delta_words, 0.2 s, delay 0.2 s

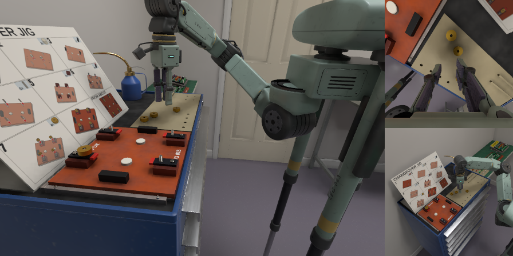R -77 179 593, -1 100 0, -52 0 85, 33. Base. Camera 260, 1 43 90, 100 -3 0

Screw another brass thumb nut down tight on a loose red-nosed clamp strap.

R right 27 down 14 away 56 ccw 29 tipright 1 B500500500
